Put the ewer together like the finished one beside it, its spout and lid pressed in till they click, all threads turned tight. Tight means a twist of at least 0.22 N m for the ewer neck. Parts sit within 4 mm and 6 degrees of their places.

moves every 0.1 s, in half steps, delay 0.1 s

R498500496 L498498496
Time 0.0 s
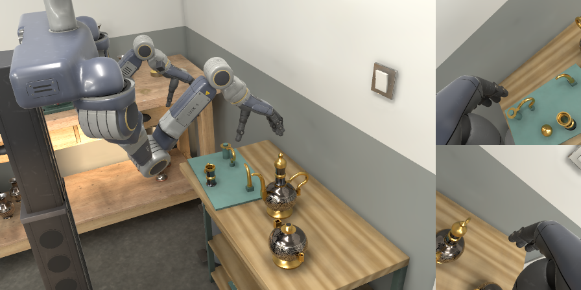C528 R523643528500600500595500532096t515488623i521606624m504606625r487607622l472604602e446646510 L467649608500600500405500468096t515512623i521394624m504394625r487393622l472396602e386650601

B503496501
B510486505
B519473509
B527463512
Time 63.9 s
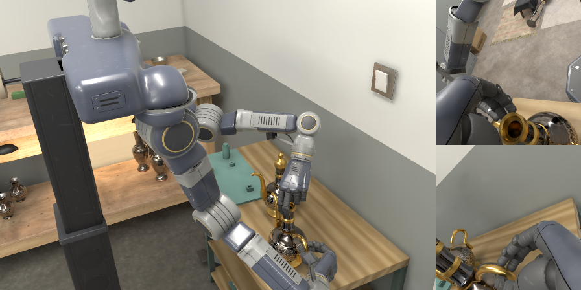C528 R551707475467526591594500535011t515534624i524559625m506561625r490540564l479539558e491661460 L542688499500600500548500588039t516482624i524427625m506428625r490458556l478458551e486640544

L497498499500424500500t500506500i500494500m500493500r500500503l500501502
L496500502499398498500i500495500r500501504l501503503
L496498502499392498500t500503500r500501507l500502505
L496498502500392500500l500501503
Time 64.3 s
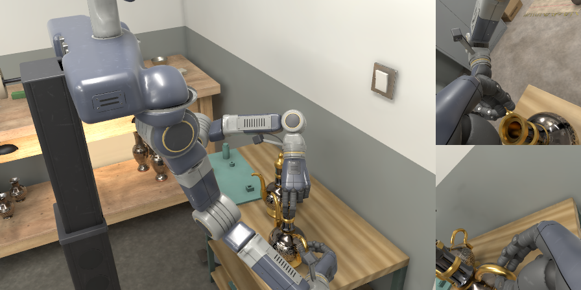C528 R551707475466526591594500535011t515534624i524559625m506561625r490540564l479539558e491661460 L542688499500600501502499600051t515487624i524421625m506421625r490459559l478460553e474651547

L498498501500392500500t500499500i500499500r500500504l500500502
L499498498499394498500t500499500l501500502
L499498498499396498500r500500502
L497498499500398500500l500500502
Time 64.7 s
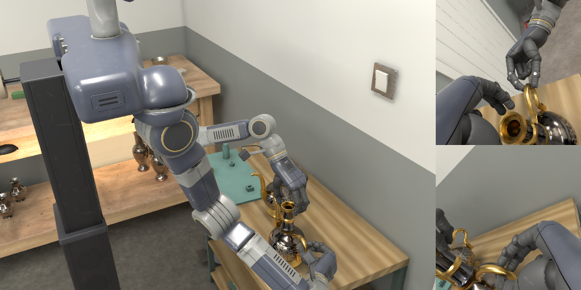C528 R551707475467526591594500535011t515534624i524559625m506561625r490540564l479539558e491661460 L542687499500600500428500570052t515487624i524420625m506420625r490459564l478461557e457661544

L497498499500398500500l500500502
L500500500502396499500
L500500500502394499500
L499498498500392500500
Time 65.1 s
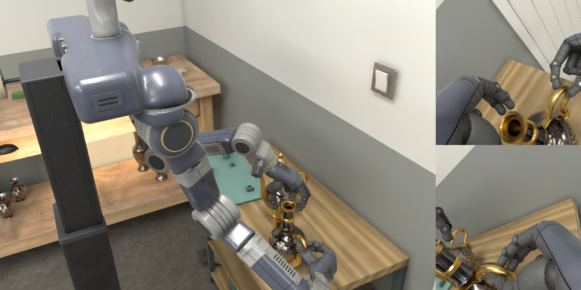C528 R551707475467526591594500535011t515534624i524559625m506561625r490540564l479539558e491661460 L542687500500600500400500499052t515487624i524420625m506420625r490459566l479461559e453662539

L497498499500392500500
L497498499502392499500
L497498499500390500500
L497498499500390500500t500495500i500505500m500505500
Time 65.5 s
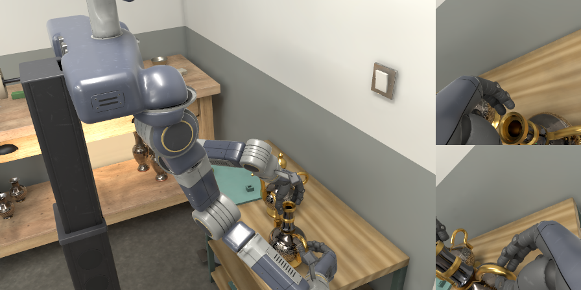C528 R551707475467526591594500535011t515534624i524559625m506561625r490540564l479539558e491661460 L542688500501600500432500426052t515487624i524420625m506420625r490459566l479461559e464657528

L496498500501392502500
L496496500500418500500t500495500i500505500m500505500
L496496500500462500500t500496500i500505500m500505500
L495498502500490500500t500496500i500502500m500505500
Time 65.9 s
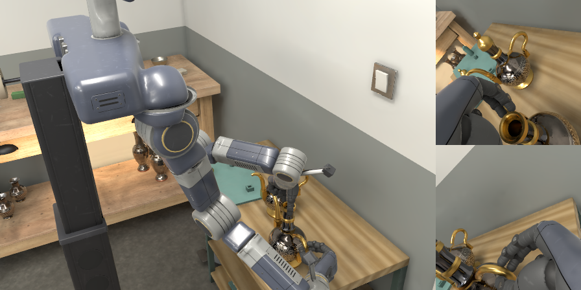C528 R551707475467526591594500535011t515534624i524559625m506561625r490540564l479539558e491661460 L542687499500600500501500400043t515482624i524424625m506424625r490459566l479461559e476644513

Lt500496500i500499500m500499500
L498502501i500502499m500502499
L498506501t500487497i499508499m500507498r500500498l500500498
L499506503500524500500t501478494i499513498m499512497r500500497l501500497
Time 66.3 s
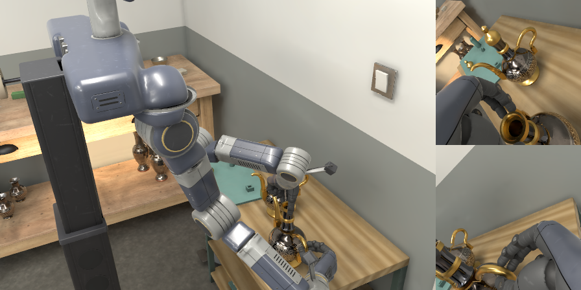C528 R551707475467526591594500535011t515534624i524559625m506561625r490540564l479539558e491661460 L542687499500600500506500400039t515480625i524425625m506426625r490459566l479461559e477643513

L499504503500568500500t502475493i499513498m499512497
L499504503500600500500t502475493i498514497m500513496r500500497l501499497
L498504501500610500500i498513497r500500497
L498504501500610500500l500500498
